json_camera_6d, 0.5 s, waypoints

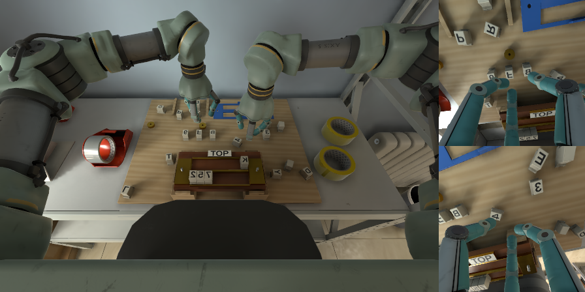R 99 -42 554, 0 59 81, 68 59 -43, 29, tips 0 -39 146, 12 7 146, -12 7 146. L -66 -100 585, 1 62 78, 94 -28 21, 29, tips 0 40 146, 12 -7 147, -12 -7 147. Base. Head 0 54. Camera 1418, 0 -58 -81
{"right": {"position": [0.099, -0.042, 0.554], "rotation": [0.731, -0.553, 0.400, 0.683, 0.590, -0.431], "gripper": 0.029, "thumb": [0.000, -0.039, 0.146], "index": [0.012, 0.007, 0.146], "middle": [-0.012, 0.007, 0.146]}, "left": {"position": [-0.066, -0.100, 0.585], "rotation": [-0.350, -0.731, 0.586, 0.937, -0.282, 0.209], "gripper": 0.029, "thumb": [0.000, 0.040, 0.146], "index": [0.012, -0.007, 0.147], "middle": [-0.012, -0.007, 0.147]}, "base": [0.000, 0.000, 0.000], "head": [0.000, 0.944]}

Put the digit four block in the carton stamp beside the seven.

{"right": {"position": [0.075, -0.035, 0.583], "rotation": [0.548, -0.677, 0.491, 0.837, 0.443, -0.322], "gripper": 0.028, "thumb": [0.000, -0.039, 0.146], "index": [0.013, 0.007, 0.147], "middle": [-0.012, 0.007, 0.146]}, "left": {"position": [-0.084, -0.162, 0.650], "rotation": [-0.943, -0.268, 0.199, 0.334, -0.767, 0.548], "gripper": 0.029, "thumb": [0.000, 0.040, 0.146], "index": [0.013, -0.007, 0.146], "middle": [-0.012, -0.007, 0.146]}, "base": [0.000, 0.000, 0.000], "head": [0.001, 0.943]}
